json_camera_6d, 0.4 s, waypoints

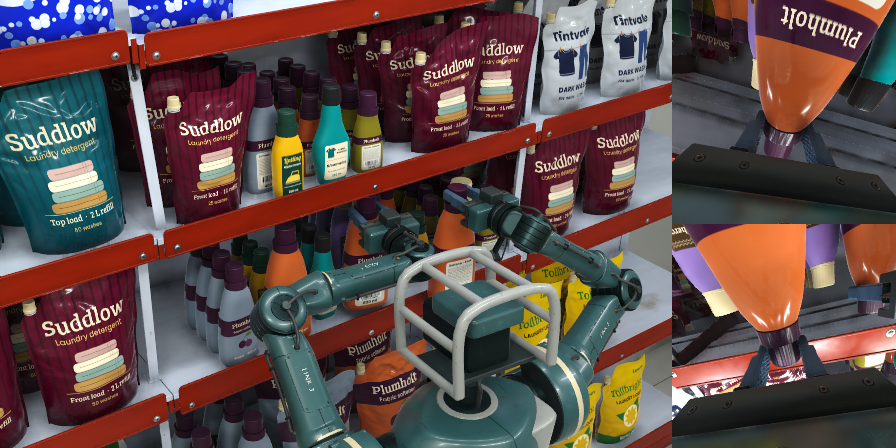R 248 -63 1842, -56 -39 73, -83 26 -49, 38. L 61 -27 1844, -45 -47 76, -89 22 -39, 49. Base. Camera 2121, 0 -88 -47
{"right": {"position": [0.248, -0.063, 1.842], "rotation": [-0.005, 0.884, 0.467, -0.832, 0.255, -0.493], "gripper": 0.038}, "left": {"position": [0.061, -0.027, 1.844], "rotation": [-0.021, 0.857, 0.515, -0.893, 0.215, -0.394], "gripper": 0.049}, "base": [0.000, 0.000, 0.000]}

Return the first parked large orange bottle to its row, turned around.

{"right": {"position": [0.249, -0.064, 1.840], "rotation": [-0.009, 0.881, 0.472, -0.832, 0.256, -0.493], "gripper": 0.029}, "left": {"position": [0.058, -0.016, 1.851], "rotation": [-0.017, 0.854, 0.520, -0.893, 0.220, -0.392], "gripper": 0.039}, "base": [0.000, 0.000, 0.000]}
